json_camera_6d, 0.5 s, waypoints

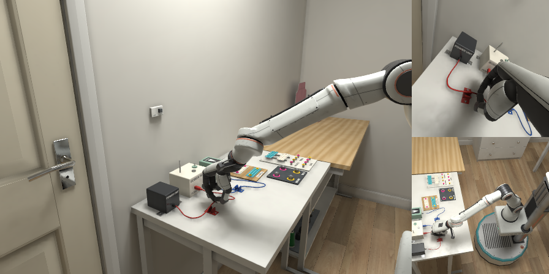R 38 239 963, 1 96 28, -64 -21 74, 0, tips 25 56 155, 27 74 157, 9 64 89, -14 61 79, -31 59 72. Base. Camera 528, -2 -96 -28
{"arm": {"position": [0.038, 0.239, 0.963], "rotation": [-0.766, 0.192, -0.614, -0.643, -0.208, 0.737], "gripper": 0.000, "thumb": [0.025, 0.056, 0.155], "index": [0.027, 0.074, 0.157], "middle": [0.009, 0.064, 0.089], "ring": [-0.014, 0.061, 0.079], "little": [-0.031, 0.059, 0.072]}, "base": [0.000, 0.000, 0.000]}

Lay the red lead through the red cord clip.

{"arm": {"position": [0.039, 0.253, 0.966], "rotation": [-0.766, 0.193, -0.613, -0.643, -0.208, 0.737], "gripper": 0.000, "thumb": [0.025, 0.066, 0.149], "index": [0.029, 0.064, 0.151], "middle": [0.009, 0.065, 0.089], "ring": [-0.014, 0.061, 0.079], "little": [-0.030, 0.059, 0.072]}, "base": [0.000, 0.000, 0.000]}
